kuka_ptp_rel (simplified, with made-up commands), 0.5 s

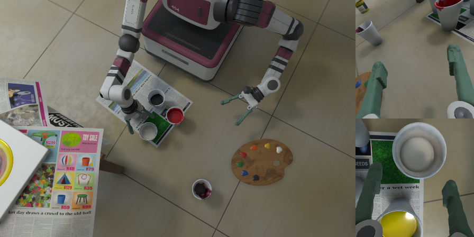R joints 44 -1 58 -156 85 -54, 543 12 103, 16 39 -90, 93 -37 1, 100. L joints -40 43 103 -42 28 -115, 309 340 126, 82 -44 -37, -50 -86 -9, 100. Torso joints 10. Camera 701 301 1245, -22 -13 -97, -49 87 -1

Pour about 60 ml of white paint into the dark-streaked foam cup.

R: PTP_REL {A1 4.46, A2 3.01, A3 12.13, A4 3.78, A5 14.81, A6 7.08}
